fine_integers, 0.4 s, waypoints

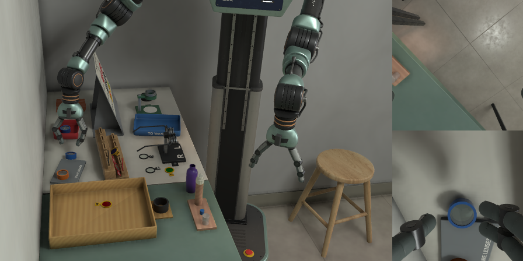R 297 -609 63, 21 -1 -98, -14 99 -4, 43, tips 0 -31 145, 12 30 147, -12 30 147. L 636 103 236, 0 0 -100, 44 90 0, 126, tips 0 75 145, 12 -74 147, -12 -74 147. Base. Camera 1893 -100 1065, -87 -3 -50, -6 100 6
29676,-60943,6254,-2067,29262,-402,4326,0,-3081,14511,1151,2956,14656,-1152,2953,14663,63570,10293,23601,-7033,-30591,-36,12610,0,7513,14545,1151,-7408,14653,-1152,-7408,14653,0,0,0

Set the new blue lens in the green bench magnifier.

30691,-60618,6113,-3493,28880,-394,4361,0,-3022,14526,1151,2935,14664,-1151,2971,14660,63606,10290,23578,-7032,-30590,-30,12610,0,7516,14543,1151,-7410,14652,-1152,-7410,14652,0,3,2
